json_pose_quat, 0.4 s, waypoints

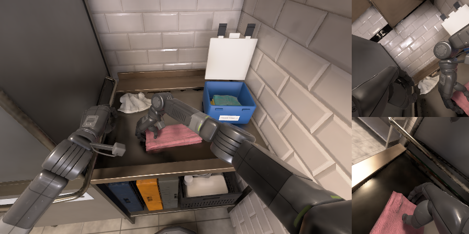R 523 77 880, 1 -13 -99, -3 99 -13, 39, tips 15 20 125, 21 74 125, 4 74 125, -13 75 122, -28 78 110. L 463 180 1077, 61 -6 -79, -79 7 -61, 19, tips 15 -30 124, 21 -64 125, 4 -64 125, -13 -64 122, -28 -65 109. Base. Head -6 46. Camera 72 -6 1476, 69 -7 -72, -10 -100 0
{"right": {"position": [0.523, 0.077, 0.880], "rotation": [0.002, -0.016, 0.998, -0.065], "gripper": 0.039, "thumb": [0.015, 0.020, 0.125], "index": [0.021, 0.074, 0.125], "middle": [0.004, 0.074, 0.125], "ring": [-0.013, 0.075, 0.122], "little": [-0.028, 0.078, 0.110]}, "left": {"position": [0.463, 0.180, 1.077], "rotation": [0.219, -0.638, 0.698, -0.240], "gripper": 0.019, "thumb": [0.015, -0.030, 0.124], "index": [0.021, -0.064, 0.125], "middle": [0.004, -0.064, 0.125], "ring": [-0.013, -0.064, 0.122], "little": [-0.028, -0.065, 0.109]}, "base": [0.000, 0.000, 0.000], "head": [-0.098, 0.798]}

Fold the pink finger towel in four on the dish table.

{"right": {"position": [0.523, 0.070, 0.878], "rotation": [0.000, -0.015, 0.997, -0.078], "gripper": 0.024, "thumb": [0.015, 0.028, 0.125], "index": [0.021, 0.067, 0.125], "middle": [0.004, 0.067, 0.125], "ring": [-0.013, 0.065, 0.122], "little": [-0.028, 0.073, 0.110]}, "left": {"position": [0.463, 0.179, 1.077], "rotation": [0.218, -0.638, 0.699, -0.238], "ring": [-0.013, -0.063, 0.121]}, "head": [-0.083, 0.800]}
